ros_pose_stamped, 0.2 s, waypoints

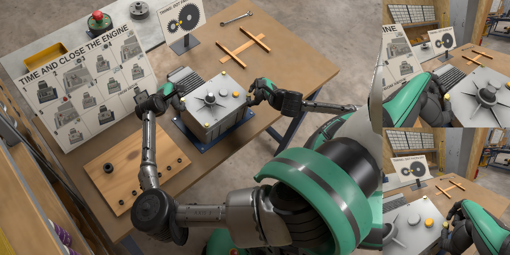R 392 -97 1004, 46 32 -83, 58 -82 0, 12, tips 18 28 107, 18 65 108, 7 44 74, -10 40 66, -21 39 60. L 517 89 1002, -23 -51 -83, -92 40 1, 11, tips 17 -28 106, 17 -66 107, 6 -43 74, -10 -40 66, -22 -39 60. Base. Camera 5 471 1926, 39 -32 -87, -63 -78 0
right_pose: {position: {x: 0.3920, y: -0.0966, z: 1.0038}, orientation: {x: -0.911, y: -0.288, z: -0.282, w: 0.089}}
right_gripper: {position: 0.0116}
right_thumb: {thumb_x: 0.0176, thumb_y: 0.0280, thumb_z: 0.1066}
right_index: {index_x: 0.0176, index_y: 0.0654, index_z: 0.1077}
right_middle: {middle_x: 0.0066, middle_y: 0.0438, middle_z: 0.0736}
right_ring: {ring_x: -0.0095, ring_y: 0.0401, ring_z: 0.0659}
right_little: {little_x: -0.0215, little_y: 0.0390, little_z: 0.0596}
left_pose: {position: {x: 0.5173, y: 0.0887, z: 1.0023}, orientation: {x: 0.526, y: -0.798, z: 0.158, w: 0.247}}
left_gripper: {position: 0.0112}
left_thumb: {thumb_x: 0.0173, thumb_y: -0.0284, thumb_z: 0.1063}
left_index: {index_x: 0.0174, index_y: -0.0658, index_z: 0.1074}
left_middle: {middle_x: 0.0060, middle_y: -0.0432, middle_z: 0.0740}
left_ring: {ring_x: -0.0095, ring_y: -0.0401, ring_z: 0.0658}
left_little: {little_x: -0.0216, little_y: -0.0392, little_z: 0.0596}
base: {forward: 0.0000, left: 0.0000, turn_left: 0.000}

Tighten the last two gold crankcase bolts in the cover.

right_pose: {position: {x: 0.3924, y: -0.0970, z: 1.0038}, orientation: {x: -0.865, y: -0.403, z: -0.269, w: 0.131}}
right_gripper: {position: 0.0120}
right_thumb: {thumb_x: 0.0175, thumb_y: 0.0276, thumb_z: 0.1066}
right_index: {index_x: 0.0176, index_y: 0.0653, index_z: 0.1076}
right_middle: {middle_x: 0.0066, middle_y: 0.0439, middle_z: 0.0737}
right_ring: {ring_x: -0.0095, ring_y: 0.0401, ring_z: 0.0660}
right_little: {little_x: -0.0215, little_y: 0.0390, little_z: 0.0600}
left_pose: {position: {x: 0.5169, y: 0.0878, z: 1.0019}, orientation: {x: 0.630, y: -0.716, z: 0.196, w: 0.226}}
left_gripper: {position: 0.0121}
left_thumb: {thumb_x: 0.0174, thumb_y: -0.0283, thumb_z: 0.1063}
left_index: {index_x: 0.0170, index_y: -0.0657, index_z: 0.1072}
left_middle: {middle_x: 0.0058, middle_y: -0.0433, middle_z: 0.0740}
left_ring: {ring_x: -0.0095, ring_y: -0.0401, ring_z: 0.0659}
left_little: {little_x: -0.0215, little_y: -0.0392, little_z: 0.0597}
base: {forward: 0.0000, left: 0.0001, turn_left: 0.001}
